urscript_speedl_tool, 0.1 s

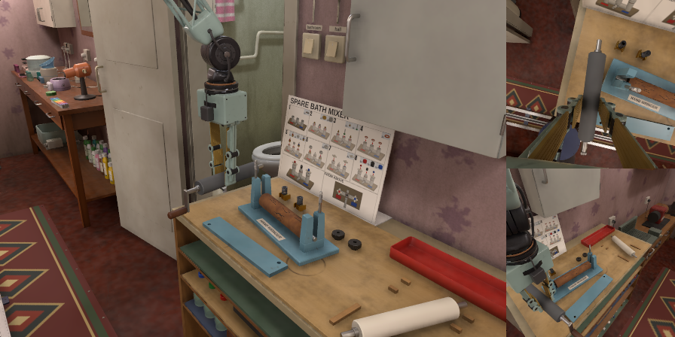R -84 467 1084, 0 100 0, 68 0 -73, 41. Base. Camera 591, 0 38 92, 100 0 0

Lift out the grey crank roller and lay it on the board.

speedl(in_tool([-0.010, -0.026, 0.178, -0.02, -0.01, 0.61]), a=5)
rq_move(210)
set_base([0.000, 0.000, 0.00])
